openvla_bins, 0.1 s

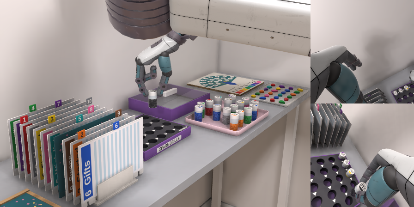R -8 -39 1315, 0 95 33, -100 1 -2, 9, tips 21 38 153, 23 79 154, 9 56 79. L -91 -352 1010, 0 94 33, 82 19 -54, 119, tips 22 14 152, 30 -130 154, 6 -130 154. Camera 1325, 0 -94 -33

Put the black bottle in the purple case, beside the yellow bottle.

115 134 130 128 132 129 0 128 128 128 128 128 128 128 128 128 128 128 128 128 128 128 255 128 128 128 128 128 128 128 128 128
